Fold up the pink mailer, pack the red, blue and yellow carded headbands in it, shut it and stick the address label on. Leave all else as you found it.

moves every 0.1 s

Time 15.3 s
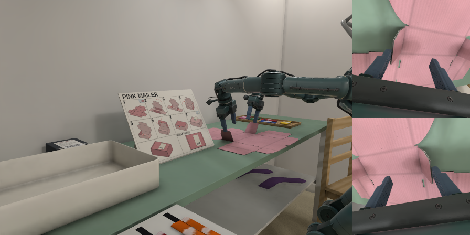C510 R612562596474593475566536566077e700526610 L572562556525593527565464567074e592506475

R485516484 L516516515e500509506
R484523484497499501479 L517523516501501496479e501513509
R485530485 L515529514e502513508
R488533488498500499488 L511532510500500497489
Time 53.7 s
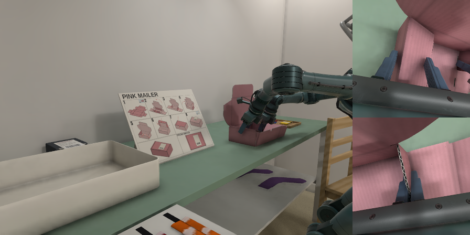C510 R621579588474593528573500568002e701528610 L587564549477580555570474566052e592501446

L498509499495500505500
L498511498494500504496
R499501500500500500500 L499501500500500500500
hold
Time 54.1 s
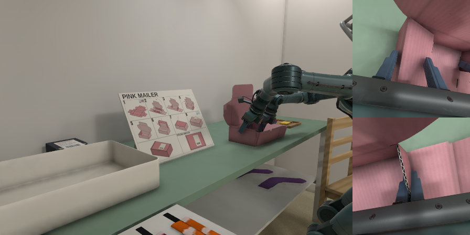C510 R621579588474593528573500568002e701528610 L587564549475580555571476566050e592501447

hold
R500501500
hold
hold
R500501500500500500522
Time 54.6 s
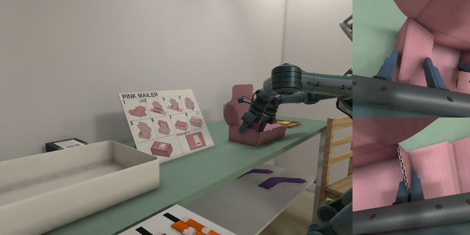C510 R621579588474593527573500568002e701528610 L587564549475580555571476566049e592501447

L500503500
L500505500
hold
R500499500
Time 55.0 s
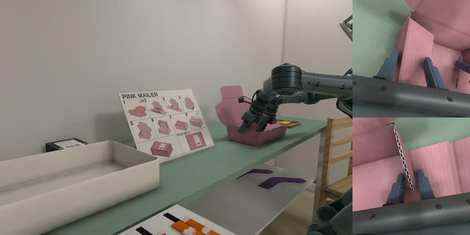C510 R621579588474593527573500568024e701528610 L587564549475580555571476566049e592501447

R502489497
R505477494
R507472493
R507473493
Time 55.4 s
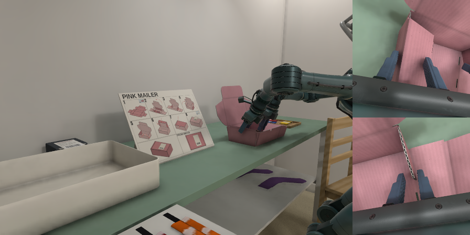C510 R623571586474593528573500568024e701525611 L587564549475580555571477566049e592501447

R505480495
R503487496500498499500
R502492497501490498500
R503492497502481497540
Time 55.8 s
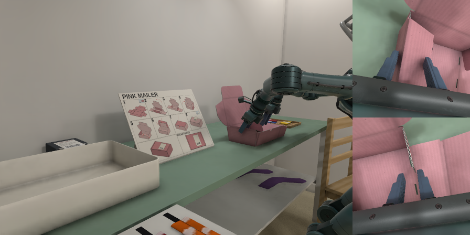C510 R625564583474593527569499572024e701522612 L587564549475580555571477566049e592501447

R503491497503474495540e507488506
R502492497503470494540
R503492497503469494540
R504493496503470495540
